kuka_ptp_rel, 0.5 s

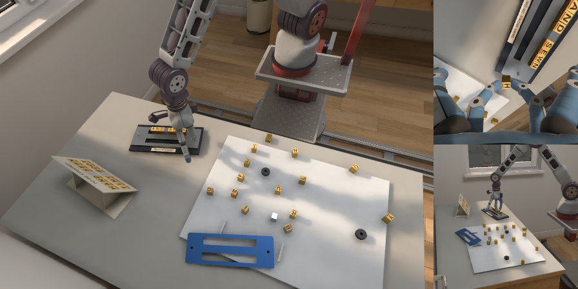R joints 26 33 107 0 41 113, 773 -236 87, -1 0 -100, -75 -66 1, 126, tips 18 -98 131, 18 104 128, -18 15 149, -18 -14 149. Torso joints 386. Camera 1184 109 758, -50 -29 -82, -39 92 -8

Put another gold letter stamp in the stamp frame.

PTP_REL {A1 9.71, A2 5.76, A3 -11.30, A4 -0.06, A5 5.26, A6 4.52}
